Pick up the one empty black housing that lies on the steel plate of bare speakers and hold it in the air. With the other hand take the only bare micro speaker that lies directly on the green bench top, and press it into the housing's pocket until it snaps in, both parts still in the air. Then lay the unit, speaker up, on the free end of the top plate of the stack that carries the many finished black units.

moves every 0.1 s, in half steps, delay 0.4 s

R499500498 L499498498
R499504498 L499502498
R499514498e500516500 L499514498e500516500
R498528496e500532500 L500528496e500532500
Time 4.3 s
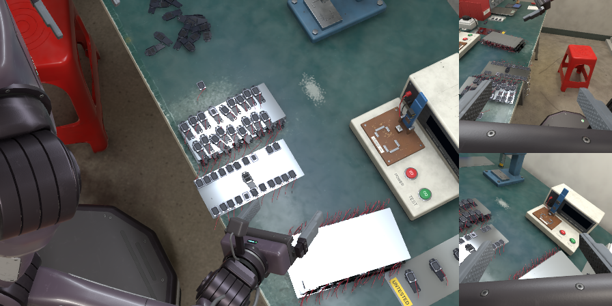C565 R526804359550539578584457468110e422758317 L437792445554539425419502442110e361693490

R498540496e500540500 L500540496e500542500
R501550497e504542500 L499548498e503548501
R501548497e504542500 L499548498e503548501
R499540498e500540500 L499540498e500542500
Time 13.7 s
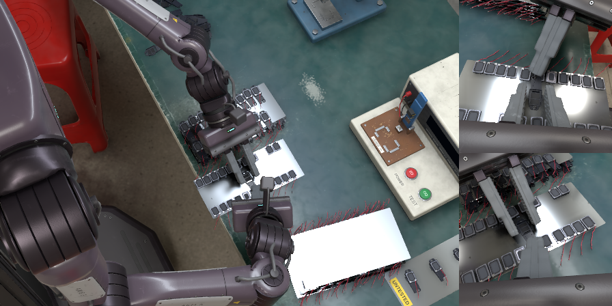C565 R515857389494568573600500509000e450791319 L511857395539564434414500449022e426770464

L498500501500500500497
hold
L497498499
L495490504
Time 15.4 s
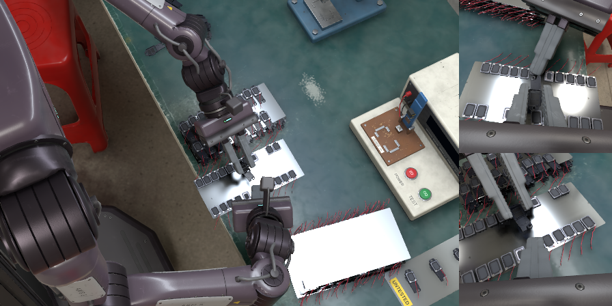C565 R515857389494568573600500509000e450791319 L510851397539565435414500449017e422767469

R491444504515510499540 L500464518504466503500
R486446513524514500540 L501472520504466503500
R486452518528516498540 L501476521502466504500
R487458519530516497538 L501478520502466504500
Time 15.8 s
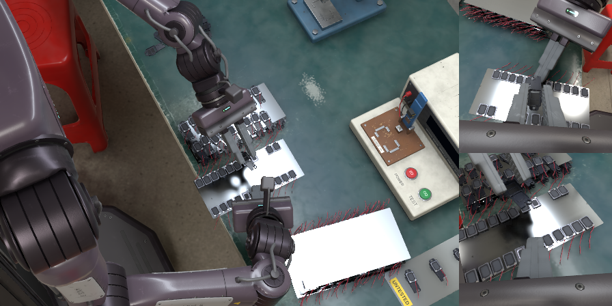C565 R515853388494567574600500508000e447792318 L510838399546566441421500438017e416765475

R485460520530518497500 L501478520504466503500
R485460520530518497500e454494506 L499480521504468503500
R485460520530518497500e460492504 L499480521504468503500
R487462524530518497500e462492509 L501478520504466503500
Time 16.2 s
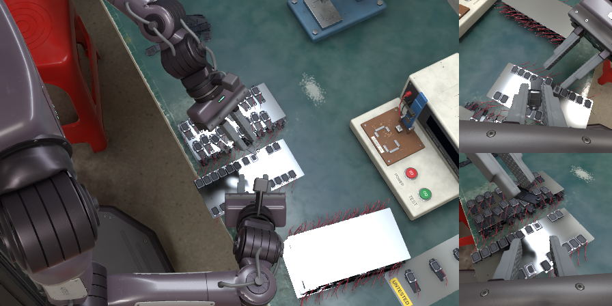C565 R512842391503553585600498497049e437791321 L510833404558569456440499420017e409765477

R491464531528516498500e468492507 L499482516504468503500
R498474543523512498500e485496501 L498490510501482502500
R505484553517510499500e499500507
R506498550e511502508
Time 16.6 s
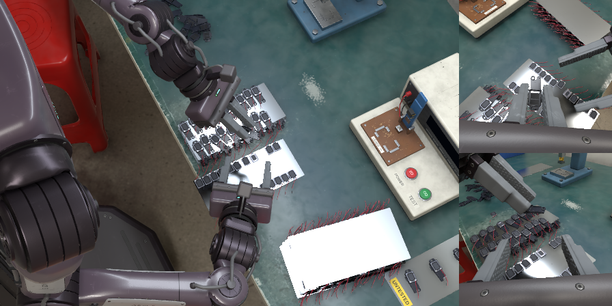C565 R509833396517532593599498483066e427789323 L511828409565571474463500407017e407766477

R507504543502502499500e516504510
R508504530
R505502520
R501502511
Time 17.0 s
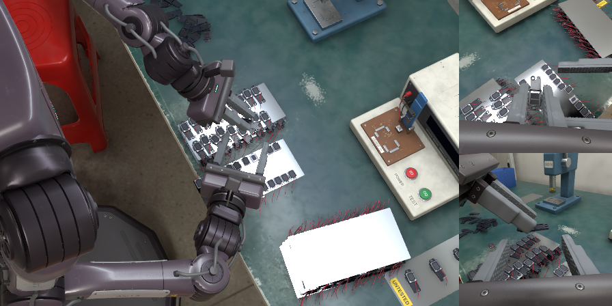C565 R510829406526518595597500474066e426789324 L511826411567572482474500404017e406767476

hold
hold
R498498496500500500460
R498498496500500500460
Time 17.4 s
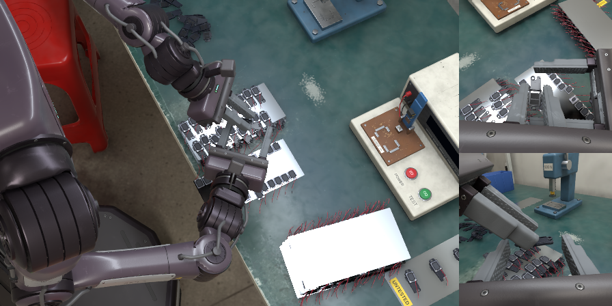C565 R511830413526517595596500474066e428790326 L511826411567572482473500404017e406767476

R499498498500500500460
hold
R499500498500500500460
R499500498500500500490
R499498498502500499490
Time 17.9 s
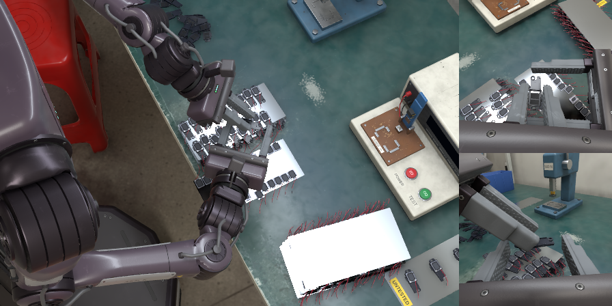C565 R511830412526517595596500474053e428789326 L511826411567572482473500404017e406767476

R499498498502500499490
R499498498500500500500 L497498499
hold
hold
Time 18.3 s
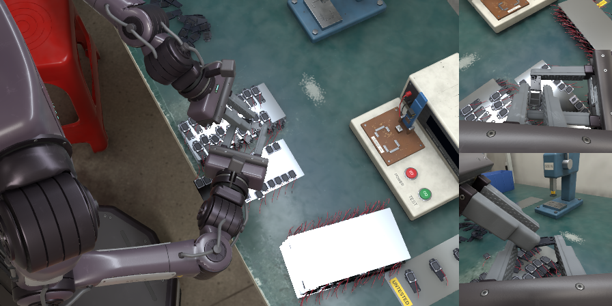C565 R511830413526517595597500474047e428790326 L511826411567572482473500404017e406767476

hold
hold
L497498499502500499513
hold
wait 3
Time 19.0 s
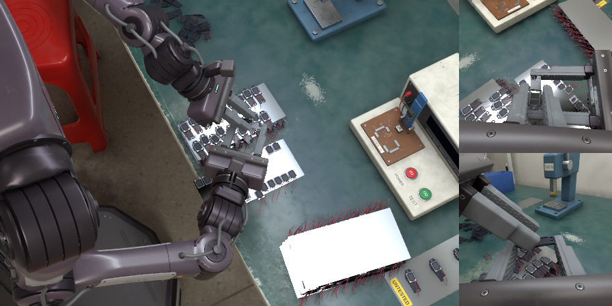C565 R511830413526517595597500474047e428790326 L511826411567572482473501404017e406767476

hold
hold
hold
L497492499
